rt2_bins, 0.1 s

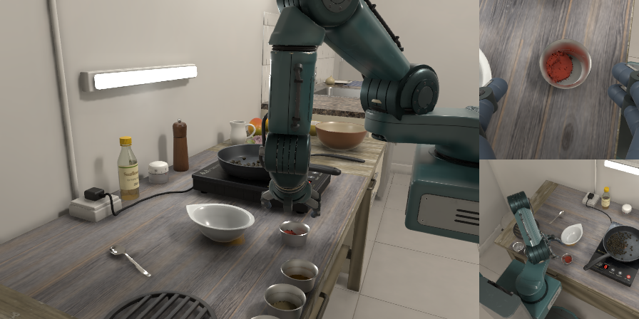R 369 61 105, 16 -68 -71, -97 -24 0, 82, tips 0 -49 123, 10 47 123, -10 46 123. Camera 158 744 426, 42 -86 -30, -90 -44 1

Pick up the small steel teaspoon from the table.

0 132 135 132 136 129 115 95 128 129 128 128 126 126 128 125 125
